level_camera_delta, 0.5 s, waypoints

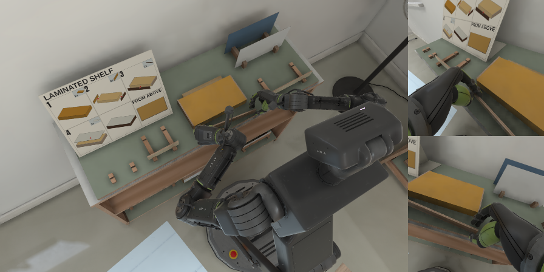R 276 1163 597, -34 93 -17, -42 1 91, 20, tips 15 28 124, 23 63 125, 7 64 125, -10 40 66, -21 39 60. L 61 1163 504, 3 86 51, 100 -4 1, 0, tips -2 -50 118, 20 -38 120, 7 -57 127, -10 -43 56, -22 -42 51. Base. Camera 1222, 5 93 37, 100 -5 0

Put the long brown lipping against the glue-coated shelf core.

R500511500500500500485t500506500i500491500m500490500r500501499l501500500 L500500500500500500500t520478490i498505497m498521489r500500500l500500500 B500500500
